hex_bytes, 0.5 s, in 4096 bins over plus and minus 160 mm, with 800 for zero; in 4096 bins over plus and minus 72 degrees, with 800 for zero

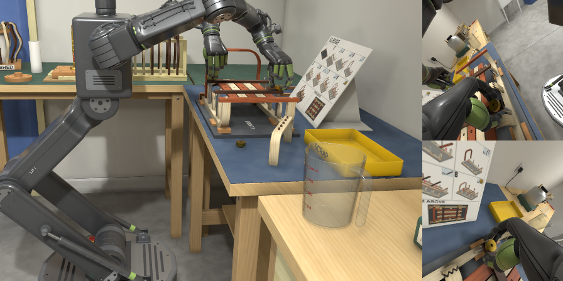R 232 290 1427, 0 100 0, 70 0 -71, 33, tips 15 23 124, 24 71 125, 7 71 125, -10 40 66, -22 39 59. L 8 290 1561, 0 100 0, -27 0 96, 34, tips 14 -22 125, 24 -71 125, 6 -71 125, -10 -40 66, -21 -39 60. Base. Camera 1264, 1 33 95, 100 -4 0

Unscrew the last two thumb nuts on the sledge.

8047F58068067FAB89A718008008008008008008008008008008008008008008007F77FB7FF7FE806B87A51800800800800800800800800800800800800800800800800800800
